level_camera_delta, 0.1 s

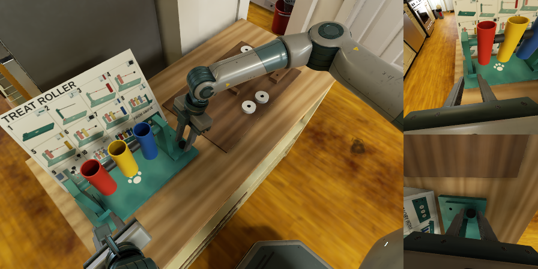R -63 703 416, -25 96 -15, 65 5 -76, 39. L -244 635 133, -53 67 51, 69 0 72, 40. Base. Camera 1623, 0 84 54, 100 0 0

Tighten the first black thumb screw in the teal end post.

R499500499508466506500 L500500500 B500500500
